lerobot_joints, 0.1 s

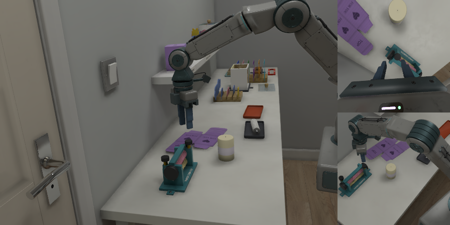R joints -42 38 -30 83 20 64 135, 591 220 164, 0 0 -100, -80 60 0, 41. Torso joints 544. Base. Camera 122 1200 543, 46 -84 -30, -89 -45 -8
{"j1.pos": -42.0, "j2.pos": 37.9, "j3.pos": -30.4, "j4.pos": 83.4, "j5.pos": 20.4, "j6.pos": 64.2, "j7.pos": 134.8, "grip.pos": 37, "t1.pos": 543.5, "forward.pos": 0.0, "left.pos": 0.0, "turn_left.pos": 0.0}

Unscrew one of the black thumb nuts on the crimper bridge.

{"j1.pos": -43.2, "j2.pos": 39.8, "j3.pos": -31.3, "j4.pos": 80.4, "j5.pos": 21.9, "j6.pos": 65.3, "j7.pos": 141.7, "grip.pos": 37, "t1.pos": 543.6, "forward.pos": 0.0, "left.pos": 0.0, "turn_left.pos": 0.0}
